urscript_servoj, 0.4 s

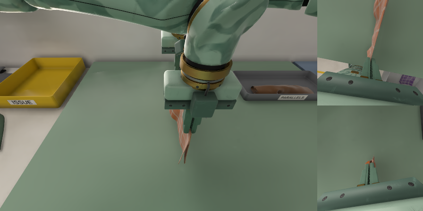R joints 131 10 -117 70 -92 89 26, 618 -65 1035, 21 -1 -98, 0 -100 1, 2. L joints 134 1 -99 98 -88 95 63, 382 -65 1036, 0 0 -100, 1 -100 0, 3. Torso joints 246. Base. Head 0 44. Camera 188 -1 1283, 72 0 -69, 0 -100 0
servoj([2.2844, 0.1704, -2.0448, 1.2213, -1.6060, 1.5541, 0.4587]) # right
rq_move(251) # right
servoj([2.3339, 0.0248, -1.7245, 1.7134, -1.5339, 1.6560, 1.0999]) # left
rq_move(248) # left
set_torso([0.246])
set_base([0.000, 0.000, 0.0000])
set_head([-0.0002, 0.7673])

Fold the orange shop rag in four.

servoj([2.2831, 0.1758, -2.0413, 1.2278, -1.6067, 1.5458, 0.4579]) # right
rq_move(255) # right
servoj([2.3305, 0.0218, -1.7212, 1.7111, -1.5311, 1.6536, 1.1177]) # left
rq_move(241) # left
set_head([-0.0009, 0.7695])
